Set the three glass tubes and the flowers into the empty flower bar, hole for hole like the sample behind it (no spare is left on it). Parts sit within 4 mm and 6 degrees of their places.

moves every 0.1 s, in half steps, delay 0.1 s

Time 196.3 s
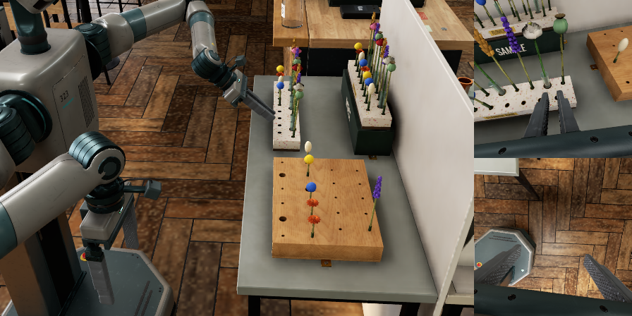C536 R442692420500600500483500401128e376646371 L526714595574567496493502400017e459652682

L500486328498500499500e645494333
L498486327e629492323
L497484329
L495482328
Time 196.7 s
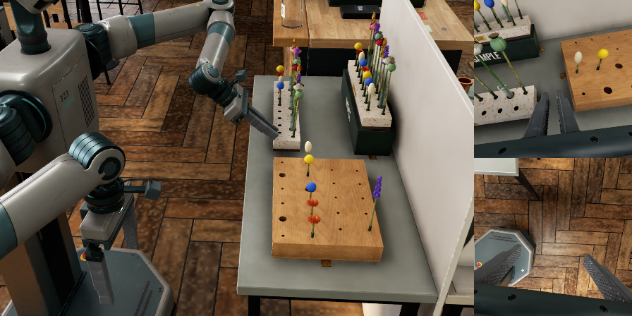C536 R442692420500600500483500401128e376646371 L527712567574567496493502400017e483651656

L497482329e578500320
L497482329e562494319
L499482330497500501500e546494320
L501484331e533498324
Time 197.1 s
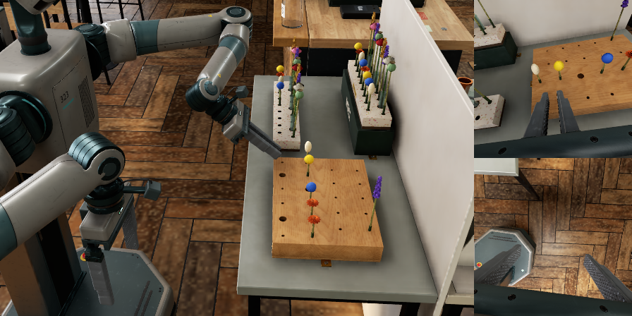C536 R442692420500600500483500401128e376646371 L527710540574567496493502400017e497651627

L503488330e521504330
Re504504500 L511496332498502499500e509508337
L519504335e501514344
L530516352e493518365
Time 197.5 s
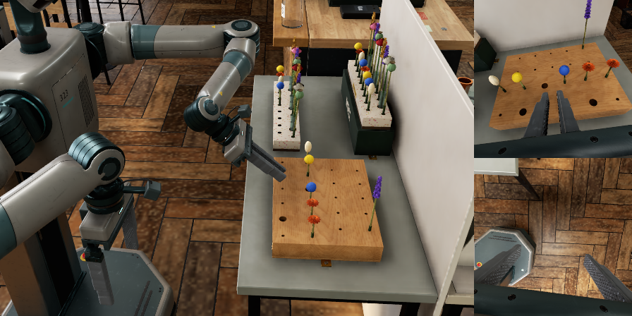C536 R442692420500600500483500401128e376645371 L528708512574567496493501400017e501650599

L539522375e489522390
L544528415e491524429
L542530451e493524459
L529522481
